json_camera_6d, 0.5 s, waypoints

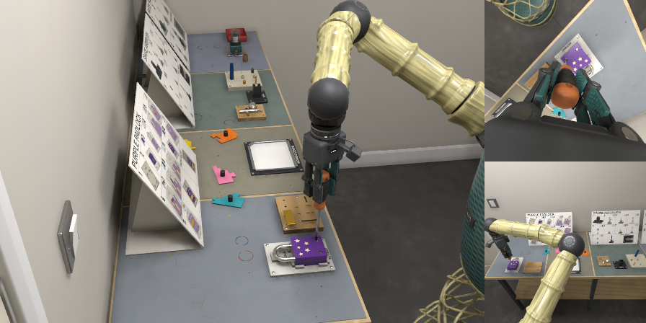R 177 61 1229, 1 82 58, -79 36 -50, 30. Base. Camera 930, -1 -83 -56
{"arm": {"position": [0.177, 0.061, 1.229], "rotation": [0.612, 0.451, -0.650, -0.791, 0.359, -0.495], "gripper": 0.030}, "base": [0.000, 0.000, 0.000]}

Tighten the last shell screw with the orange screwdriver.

{"arm": {"position": [0.181, 0.063, 1.231], "rotation": [-0.403, 0.536, -0.742, -0.914, -0.200, 0.352], "gripper": 0.021}, "base": [0.000, 0.000, 0.000]}
